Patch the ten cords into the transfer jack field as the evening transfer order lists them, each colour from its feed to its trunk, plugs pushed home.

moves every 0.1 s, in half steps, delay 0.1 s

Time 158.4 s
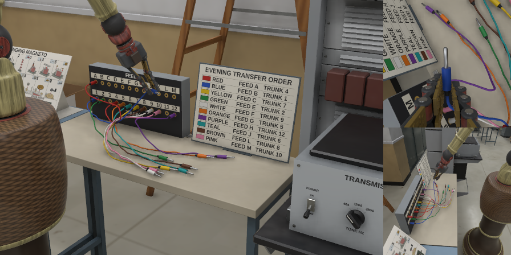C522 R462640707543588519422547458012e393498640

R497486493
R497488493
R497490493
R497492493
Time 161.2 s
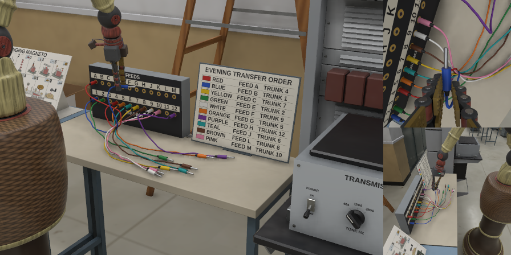C522 R429642727503597525490525404012e395491655

R443504549488442503500
R444504551487444501500
R443504554487444499500
R444504555488444499500
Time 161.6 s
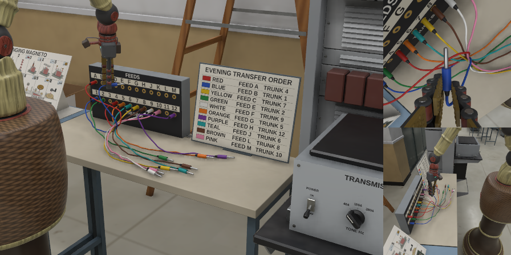C522 R417644739493599515529516406012e393496664

R445506559489444496500
R447504558489444496500
R446506561490446493500
R443506564493448494500
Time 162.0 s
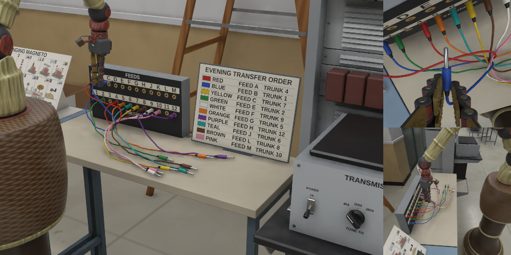C522 R406646751493600502564507424012e388503675

R442512567493456494500
R445520570496468495500
R459528562498480496500
R477534547
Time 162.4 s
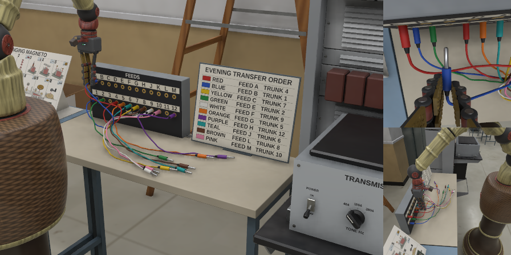C522 R395650766497600496583500444012e380514686

R495528528
R504520514
R506508504
hold
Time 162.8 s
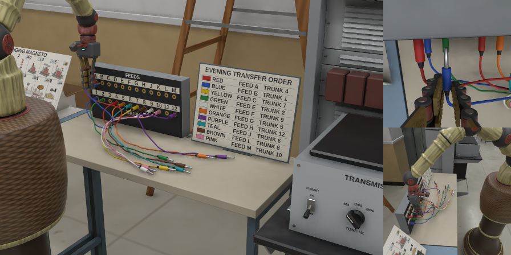C522 R394656772497600496584500446012e379522692

R499496498
hold
hold
hold
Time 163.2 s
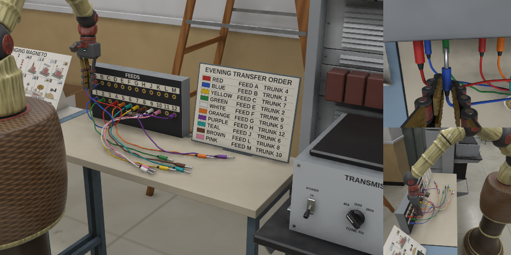C522 R394656772498600496584500446012e379523692

hold
R501496497
hold
R501496497
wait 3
R502494499498498501500
R504494505498496501500
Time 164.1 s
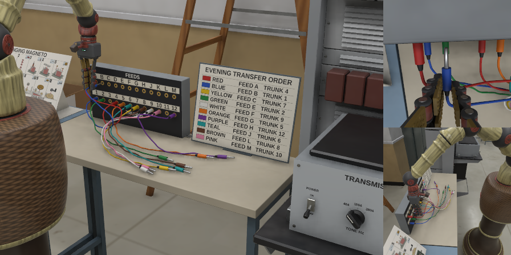C522 R394656773497600496584500446012e379523692

R507494510
R510496513
R513494519
R515494520
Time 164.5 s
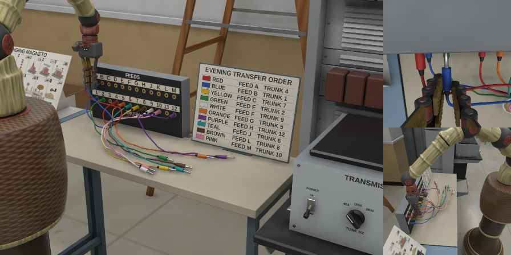C522 R396656775497600495585500448012e380525693

R516494521502500499500
R516492521504500498500
R518490525
R518488527
